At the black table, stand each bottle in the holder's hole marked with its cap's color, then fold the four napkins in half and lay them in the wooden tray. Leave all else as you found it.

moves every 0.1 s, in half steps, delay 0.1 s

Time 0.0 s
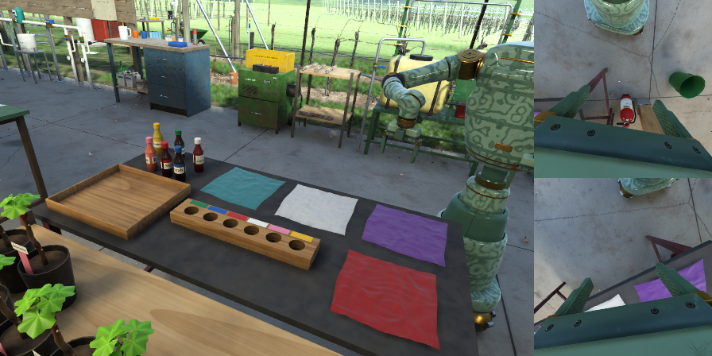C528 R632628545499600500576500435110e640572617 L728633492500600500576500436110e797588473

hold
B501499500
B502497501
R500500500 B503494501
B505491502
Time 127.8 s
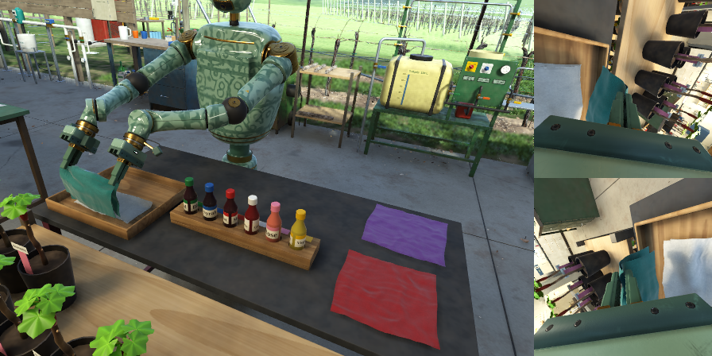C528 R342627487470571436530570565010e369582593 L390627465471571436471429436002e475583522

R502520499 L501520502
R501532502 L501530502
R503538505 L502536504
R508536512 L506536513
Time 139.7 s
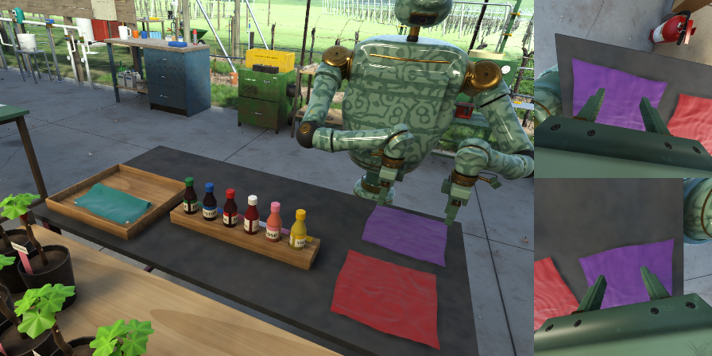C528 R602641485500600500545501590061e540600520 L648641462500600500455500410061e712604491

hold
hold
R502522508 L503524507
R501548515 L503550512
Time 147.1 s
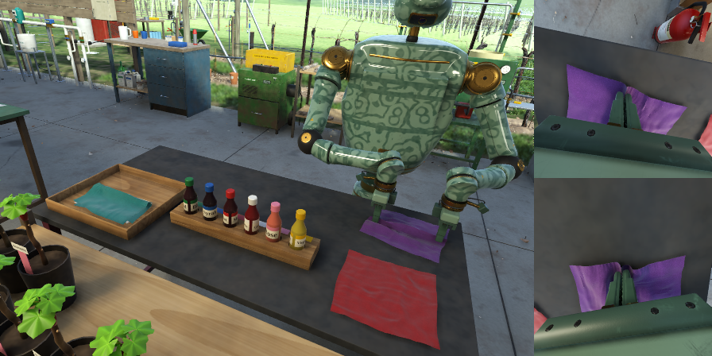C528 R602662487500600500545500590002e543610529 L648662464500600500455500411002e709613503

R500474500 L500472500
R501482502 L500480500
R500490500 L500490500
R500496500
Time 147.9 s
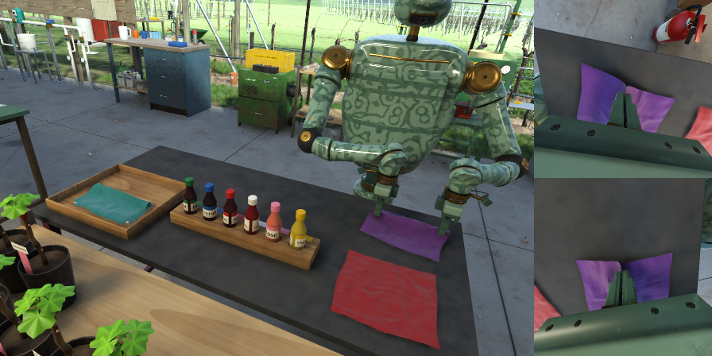C528 R602657487500600500545500590002e543609529 L648657463500600500455500411003e710611501

L492494488500500500540
L488490484500500500523
L490494489e486504493
hold
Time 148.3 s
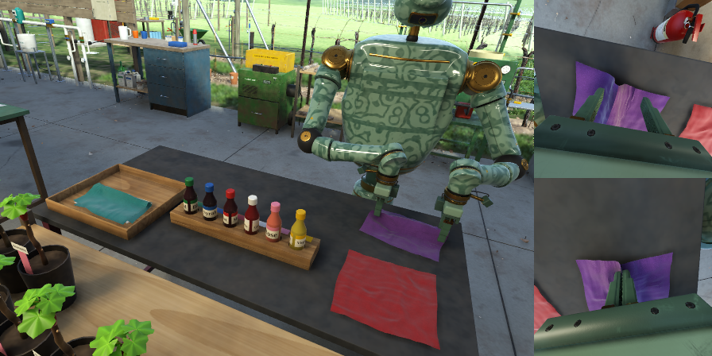C528 R602657487500600500545500590002e543609529 L646655461500600500455500411065e708611499

hold
hold
L502518510500500500493
L503536516
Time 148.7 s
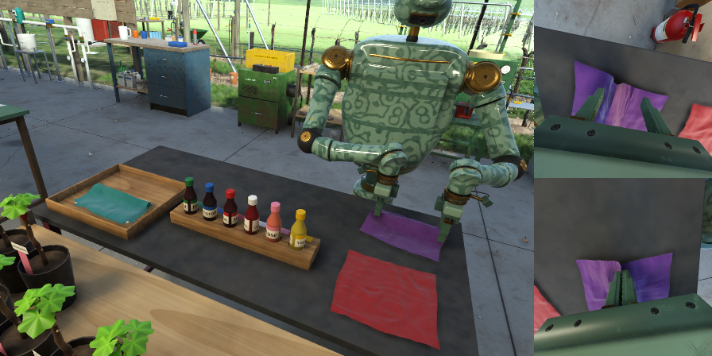C528 R602657487500600500545500590002e543609528 L646656461500600500455500411062e707612499

L502538514
L501530506
L501522502
L501514502498500501506
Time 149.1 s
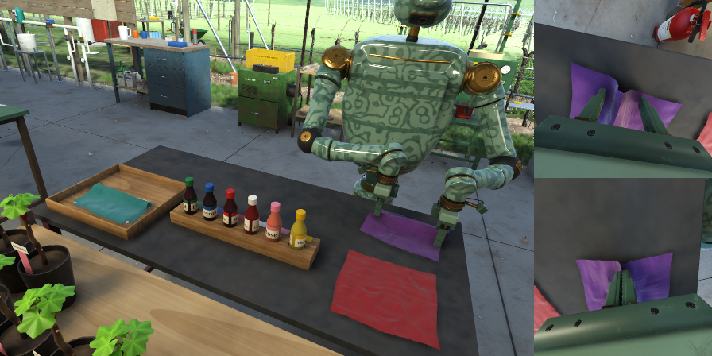C528 R602657487500600500545500590002e543609528 L647664463500600501455501411058e707614503

L501506502
hold
hold
L500502500502500499506
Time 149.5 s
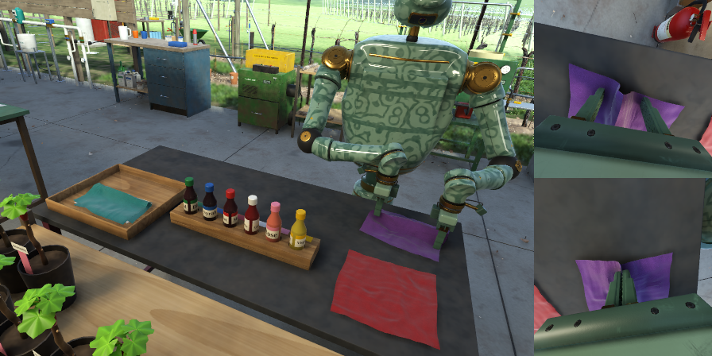C528 R602657487500600500545500590002e543609528 L647665463500600500455500411063e707614504

hold
L500502500500500500507
hold
L499502498500500500506
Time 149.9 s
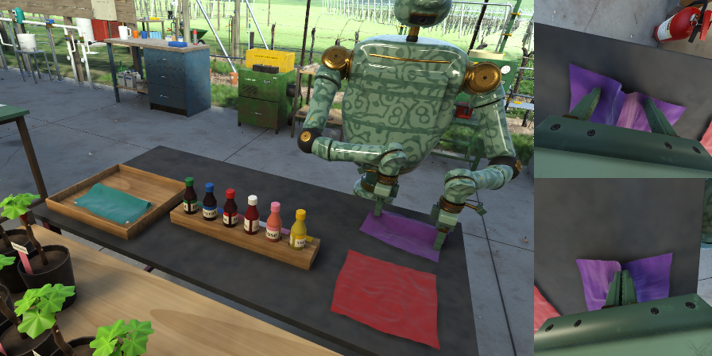C528 R602657487500600500545500590002e543609528 L647665463500600500455500411076e707614503

hold
L500502500500500500507
hold
L500502500502500499506
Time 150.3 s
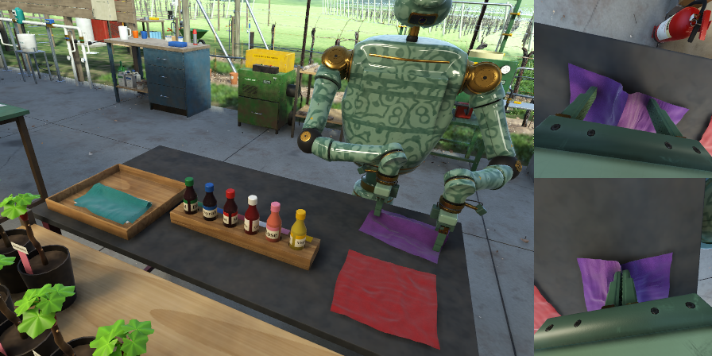C528 R602657487500600500545500590002e543609528 L647665463500600500455500411088e707614503

hold
L500502500500500500506
hold
L500502500500500500507
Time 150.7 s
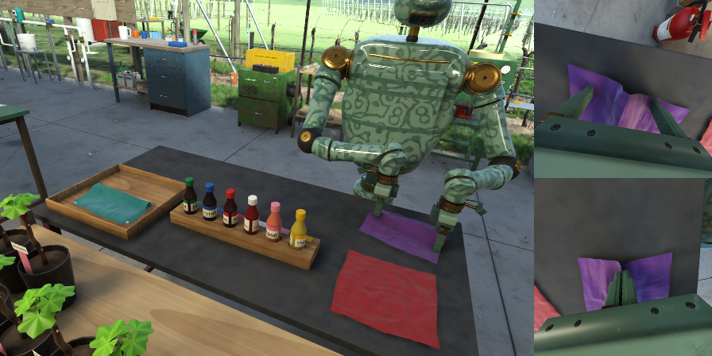C528 R602657487500600500545500590002e543609528 L647665463500600500455500411099e707614503

hold
hold
hold
L500486500
L499470498500500500492
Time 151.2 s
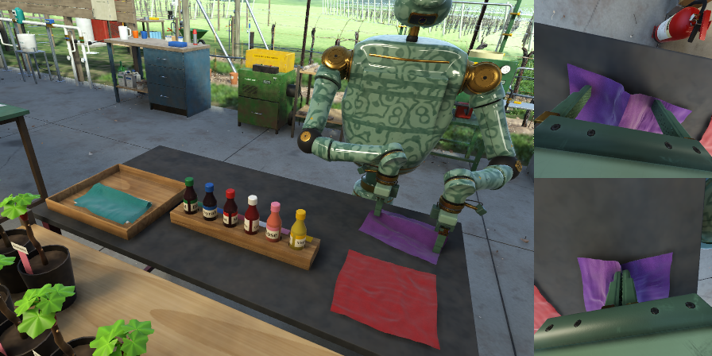C528 R602657487500600500545500590002e543609528 L647664463500600500455500411106e707614503

L492464493502504499500
L482470486502510499492e479496479
L478484482502512499500
L481500483500510500492
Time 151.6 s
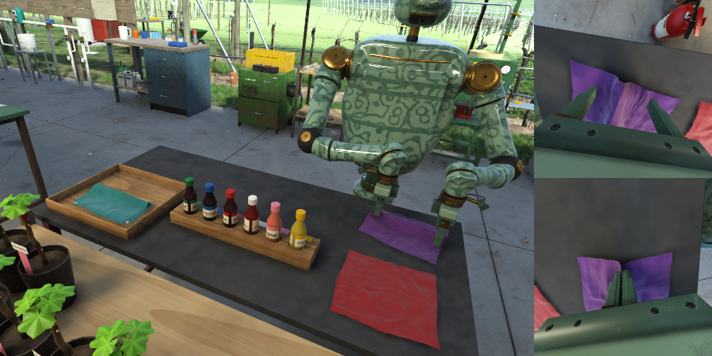C528 R602657487500600500545500590002e543609528 L644658461500600501451501413090e706613500

L489518490500506500500
L496530497500502500492
L500528500
L501520502
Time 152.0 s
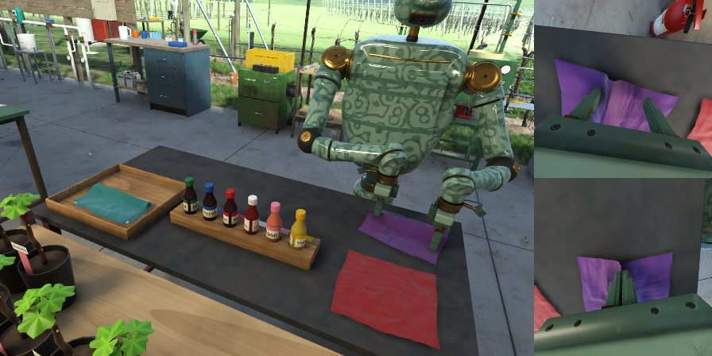C528 R602657487500600500545500590002e543609528 L642662459501600501448501415074e702614499

L501512502
L501508502
hold
hold
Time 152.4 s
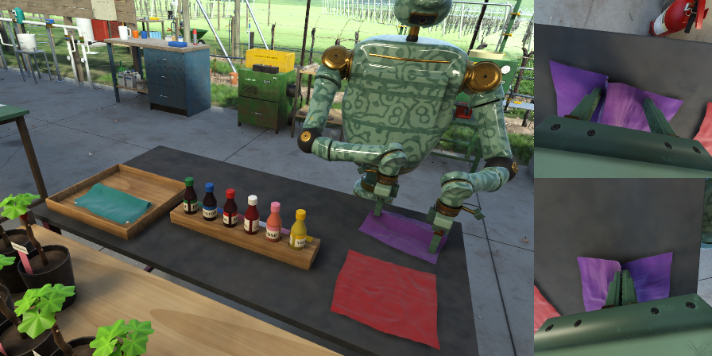C528 R602657487500600500545500590002e543609528 L642665459500600501448501415074e702614500

hold
L500502500502500499494
hold
hold
hold
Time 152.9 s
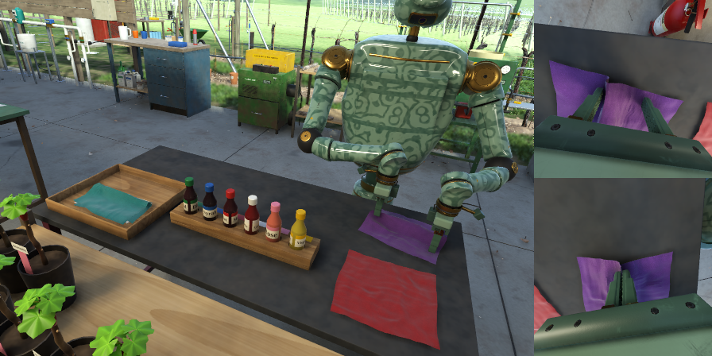C528 R602657487500600500545500590002e543609528 L642665459500600501448501415068e702614500

L501502502500502500497
hold
L502502504502500499500
L501502502502500499495
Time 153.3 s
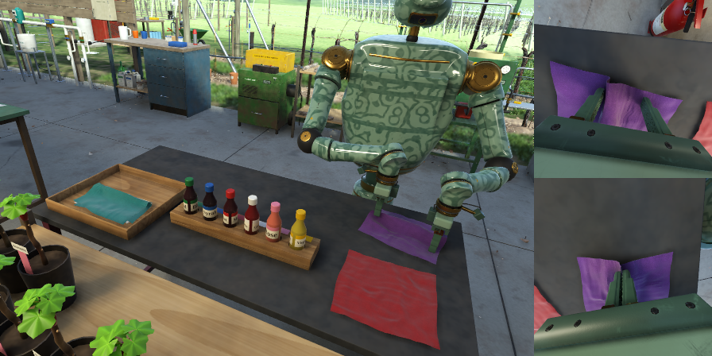C528 R602657487500600500545500590002e543609528 L642665458500600500447500415065e702614500

hold
hold
L502502504502500499497
hold
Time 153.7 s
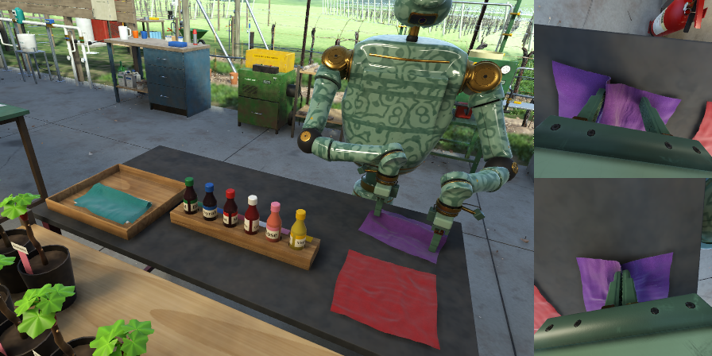C528 R602657487500600500545500590002e543609528 L642665458500600500447500415060e702614500

hold
L501502502502500499495
hold
hold
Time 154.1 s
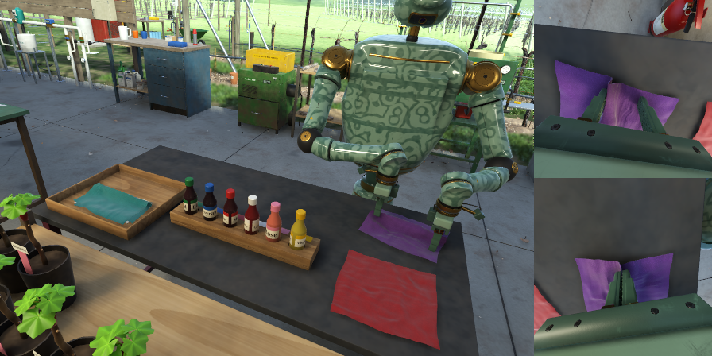C528 R602657487500600500545500590002e543609528 L642665458500600501447501415053e702614500

L502502504500500500496
hold
hold
L501502502502500499496
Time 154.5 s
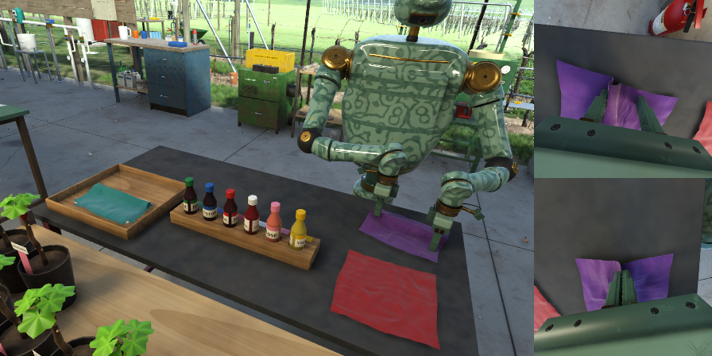C528 R602657487500600500545500590002e543609528 L642665459500600500447500415049e702614500

hold
hold
L501502502502500499495
hold
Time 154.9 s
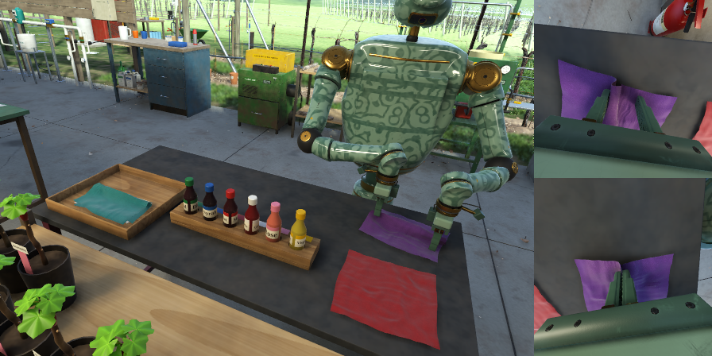C528 R602657487500600500545500590002e543609528 L642665459500600500447500415045e702614500

hold
L502502504500500500496
hold
hold
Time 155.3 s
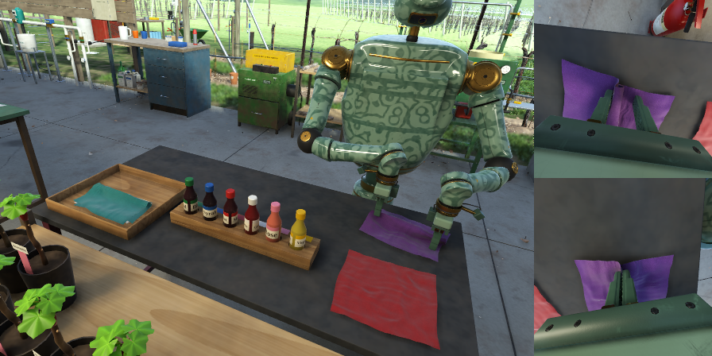C528 R602657487500600500545500590002e543609528 L642665459500600500447500415036e702614500

L501502502502500499496
hold
hold
L501502502502500499496
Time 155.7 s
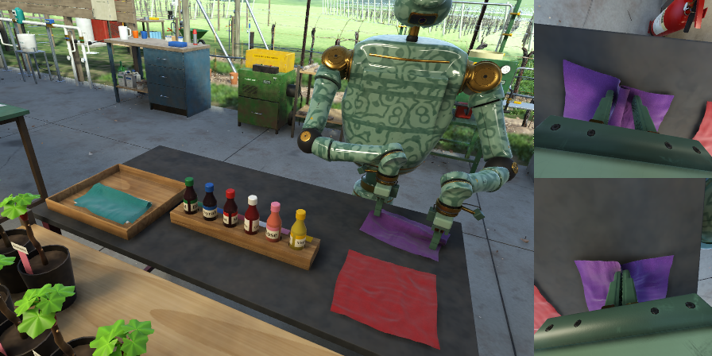C528 R602657487500600500545500590002e543609528 L642665459500600500447500415033e702614500

hold
hold
L502502504500500500495
hold
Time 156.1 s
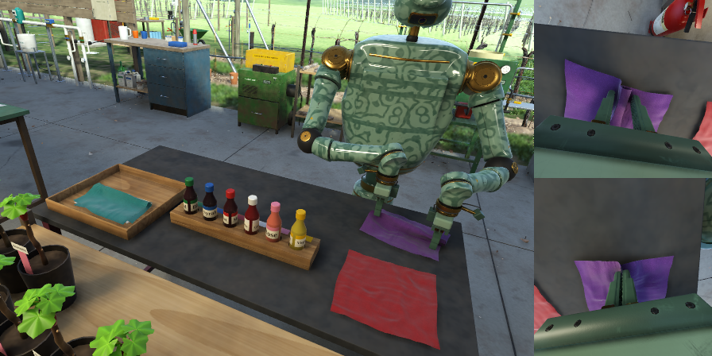C528 R602657487500600500545500590002e543609528 L642665458500600501447501415029e702614500

hold
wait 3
L501502502502500499496
hold
hold
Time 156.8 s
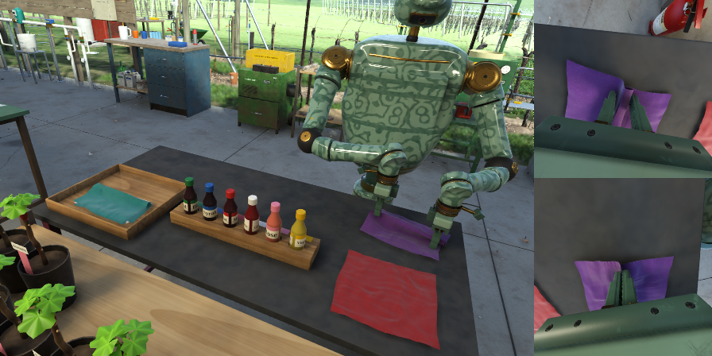C528 R602657487500600500545500590002e543609528 L642665459500600500447500415024e702614500

hold
L501502502502500499496
hold
L501502502
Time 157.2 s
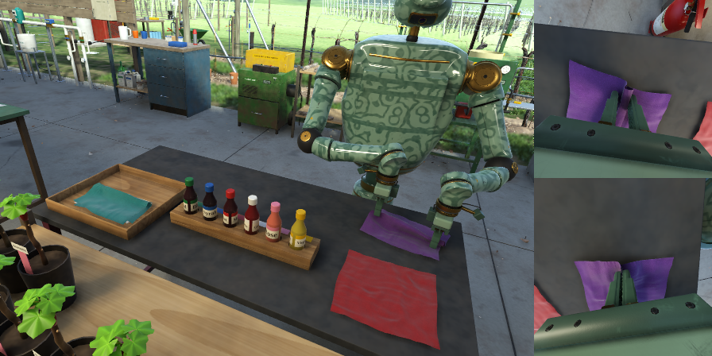C528 R602657487500600500545500590002e543609528 L642665459500600501447501415017e702614500

L501502502500500500494
hold
hold
L501502502500500500495
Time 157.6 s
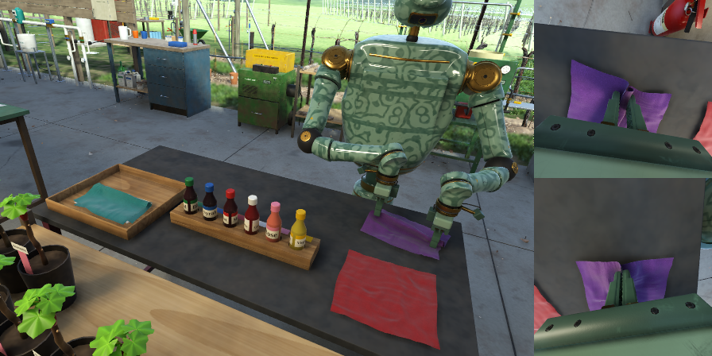C528 R602657487500600500545500590002e543609528 L642665459500600501448501415013e702614500

hold
hold
hold
L502490499502500499496
L502478499
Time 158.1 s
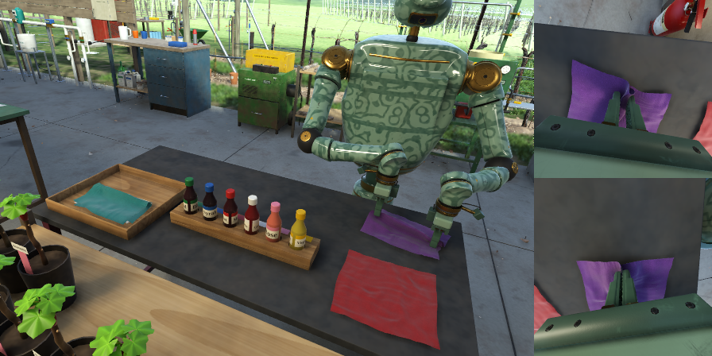C528 R602657487500600500545500590002e543609528 L642665459500600501448501415011e702614500

L500472500500500500492
L501474502e501498497
L501484502
hold
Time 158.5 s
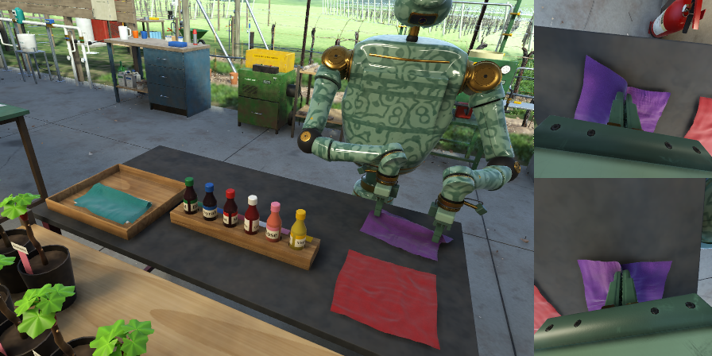C528 R602657487500600500545500590002e543609528 L642659459500600501447501415002e702613498

L500498500500500500497
hold
R498498501 L500498500
R498486501500502500500 L500488500
R496472497 L501474502500498500500
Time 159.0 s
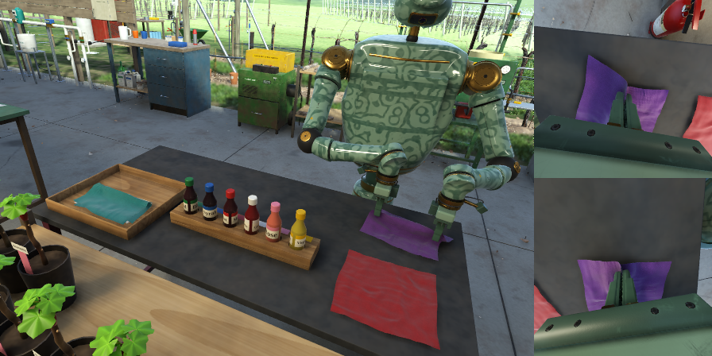C528 R602657487500600500545500589002e543608528 L642659459500600501447501415002e702613498

R492458497 L500460504500496500500
R488450497 L496450506500496500500
R485448496501498502500 L493448508500496500500
R483446497503496501500 L490448507502494499500
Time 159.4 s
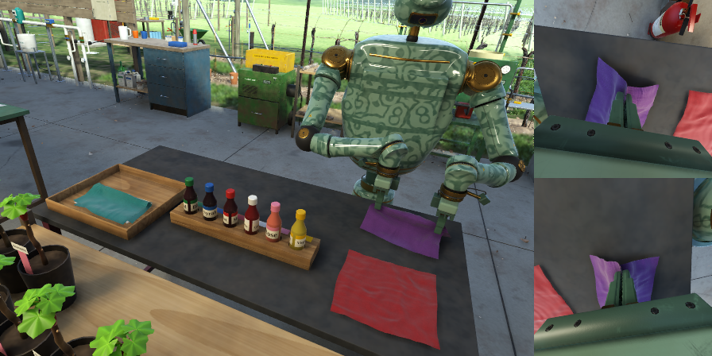C528 R600648486500600499545501589002e540605525 L642651460500600500449500414002e703611495

R479448499502496499500 L487448510502492499500
R475450499500494500500 L483450515500490500500
R470452501501494502500e470470488 L477452517500490500500e500458453
R465456501501494502500 L475456518502490499500
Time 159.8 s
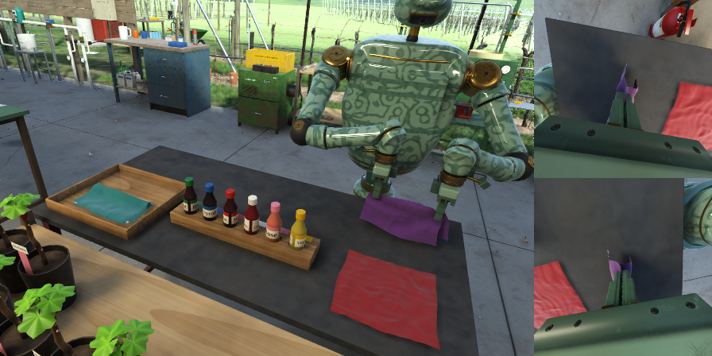C528 R596637485500600500542500591002e534597520 L639640462500600500454500411002e704605487

R466462503500494500500 L475462518502492499500
R467466505 L475468518500492500500
R473474504 L478476515
R481484502 L485482511500496500500
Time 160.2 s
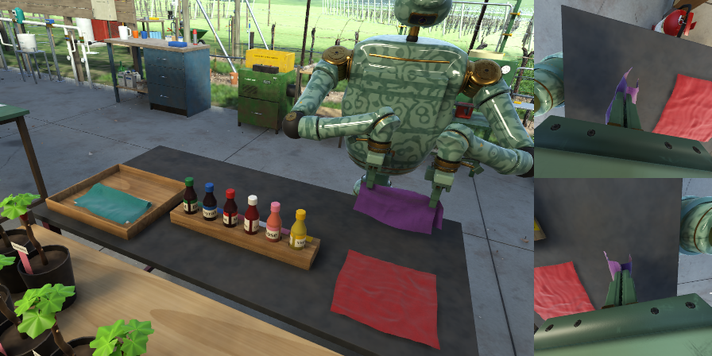C528 R588627486500600499539501592002e526590520 L633631466500600500461500408002e701596477

R489492501 L492490506
hold
hold
R501500502
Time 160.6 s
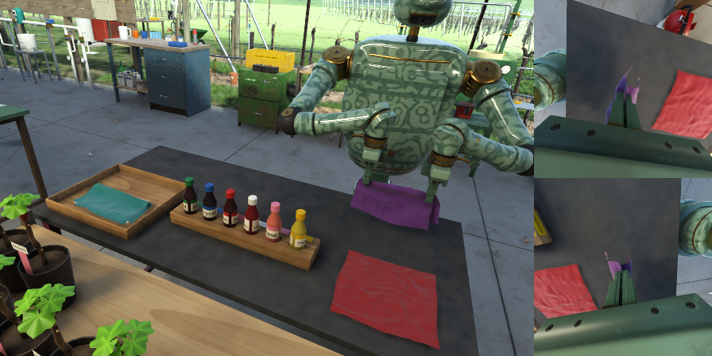C528 R586626486500600500539500592002e524589520 L631629467500600500462500408002e700595476

hold
hold
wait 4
B500496499
B501491498
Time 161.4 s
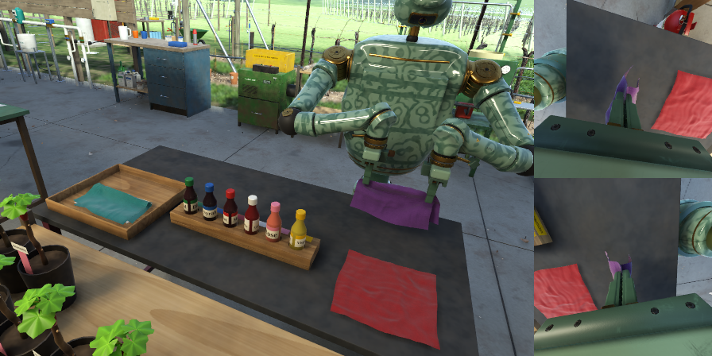C528 R586626486500600500539500592002e524589520 L631629467500600500462500408002e700595476

L498500501500500500500 B501485497
L498500501 B501480495
B501474494
B502469492
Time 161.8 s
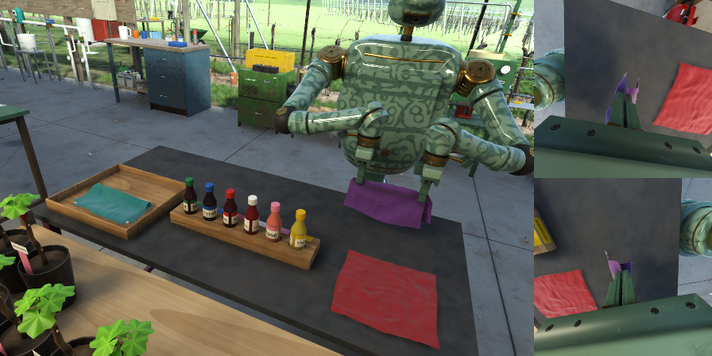C528 R579626488500600500540500592002e518589522 L624629469500600500461500408002e693595477

B502465491
B502460490
B502456490
B502453489
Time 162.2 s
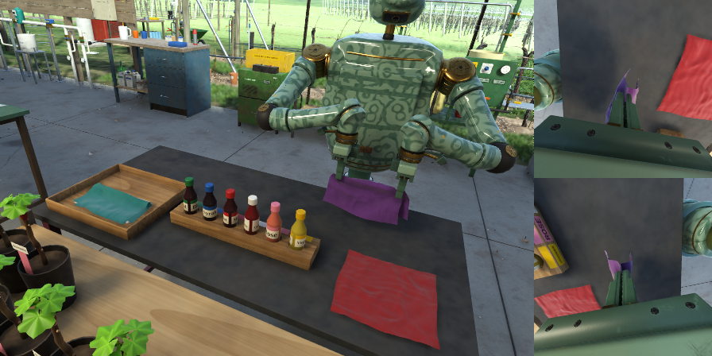C528 R562626493500600500542500591002e502589529 L607629473500600500458500409002e676595479

B502448488
B503445487
B503442486
B503441485
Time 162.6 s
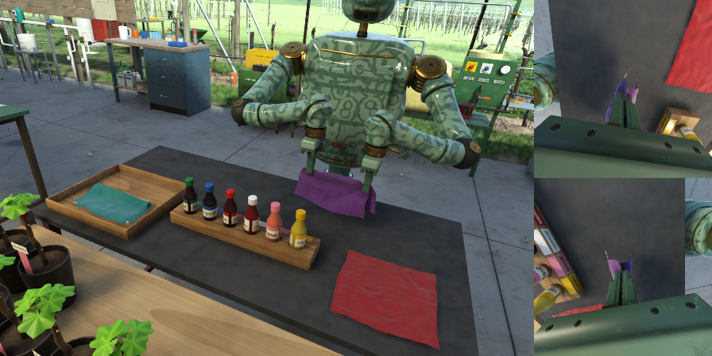C528 R534626503500600500546500589002e472589543 L578629481500600500454500411002e643595485

B503438485
B503436485
B503437485
B503437485
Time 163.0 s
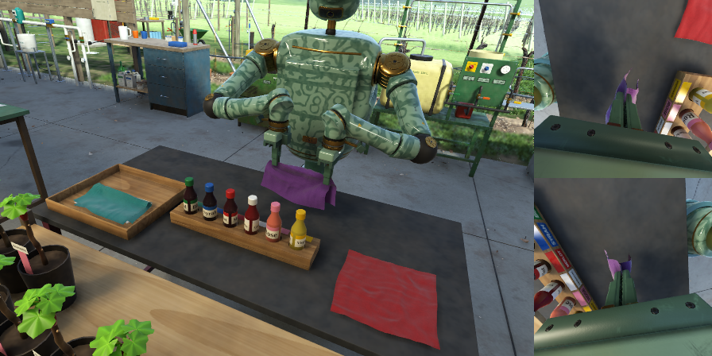C528 R508626513500600500549500587002e451589554 L551629489500600500451500413002e620595490

B503437485
B502437485
B502438485
B503441486
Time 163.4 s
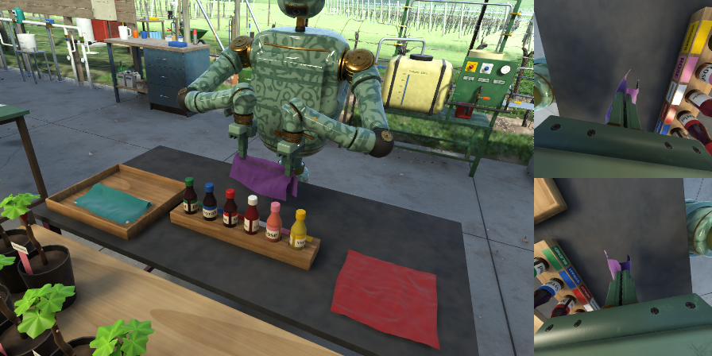C528 R475626529500600500554500584002e417589574 L516629502500600500446500416002e582595500

B503443486
B503446487
B503448488
B502451488
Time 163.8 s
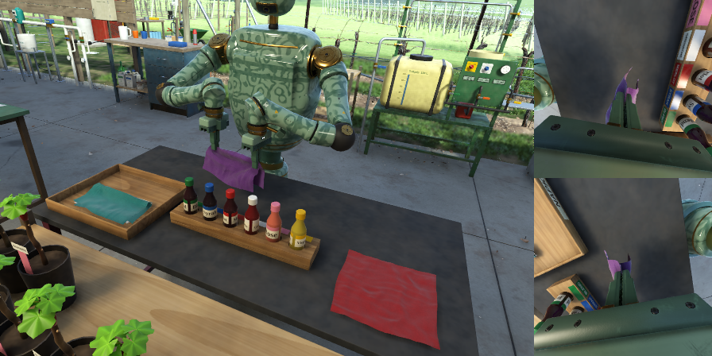C528 R449626542500600500557500582002e394589589 L489629513500600500443500418002e556595509

B502455489
B502460490
B502464491
B502468493
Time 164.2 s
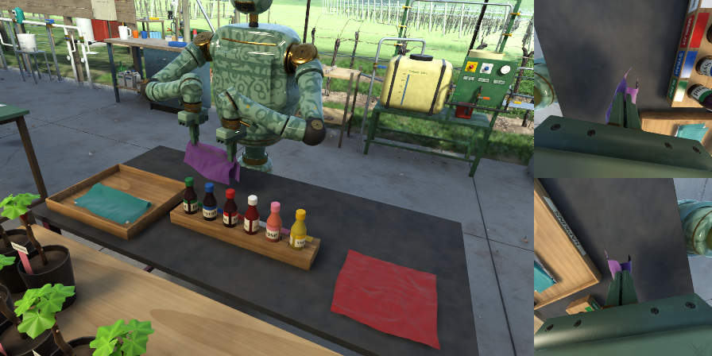C528 R432626551500600500560500580002e380589599 L471629522500600500440500420002e540595514

B501474494
B501479495
B501485496
B501490498
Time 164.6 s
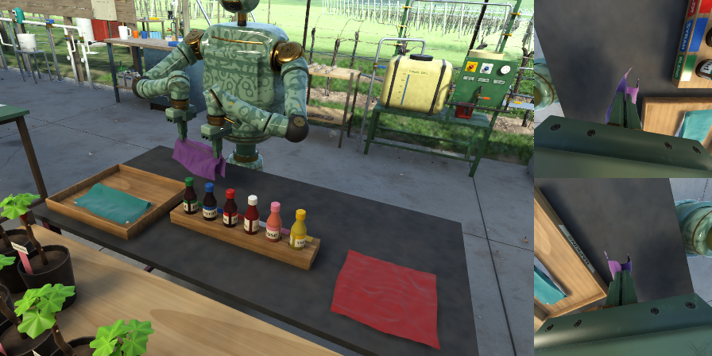C528 R420626559500600500561500579002e370589607 L459629529500600500439500421002e528595519

hold
hold
hold
hold
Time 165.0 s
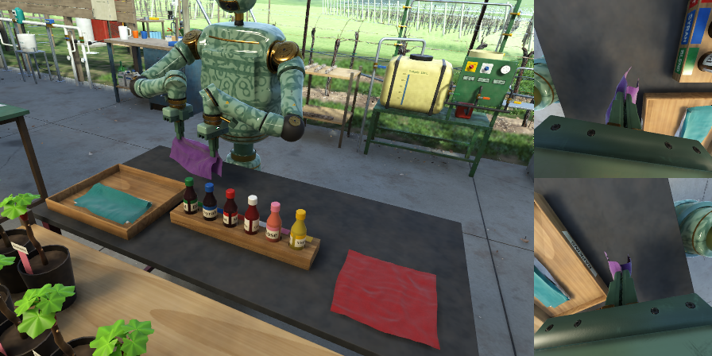C528 R418626560500600500562500579002e367589609 L456629530500600500439500421002e525595520

hold
hold
hold
hold
